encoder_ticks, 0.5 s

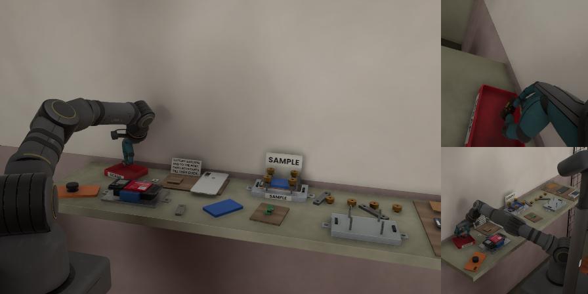R joints 153 -67 122 57 89 64 -68, 662 97 36, -4 4 -100, 79 62 0, 10, tips 15 23 91, 15 53 92, 6 38 53. Torso joints 537. Base. Camera -526 -501 512, 93 23 -30, 24 -97 2
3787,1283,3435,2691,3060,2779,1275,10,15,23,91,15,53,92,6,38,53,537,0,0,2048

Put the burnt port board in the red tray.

3761,1286,3441,2742,3073,2750,1242,0,14,26,89,16,48,89,6,38,53,537,0,0,2048
